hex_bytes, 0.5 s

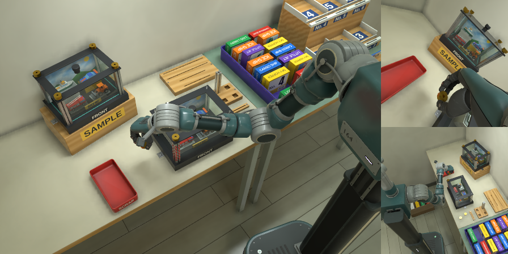R -161 973 714, -1 100 -1, -80 0 60, 18, tips 15 30 124, 24 62 125, 6 64 125, -10 42 56, -22 42 51. Base. Camera 1130, 0 78 63, 100 0 0

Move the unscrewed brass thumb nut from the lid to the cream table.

8207FDDC67FB80B829F7E8008008008008008008008008007FA80F7F3800800800800800800
